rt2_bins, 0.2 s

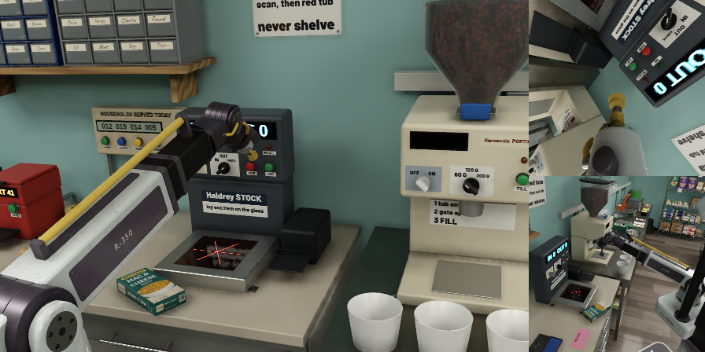R 619 451 1229, 54 52 -66, -26 85 46, 40. Camera 81 -844 1646, 38 87 -32, 91 -42 -6

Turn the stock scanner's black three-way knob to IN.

0 113 161 117 137 116 128 0
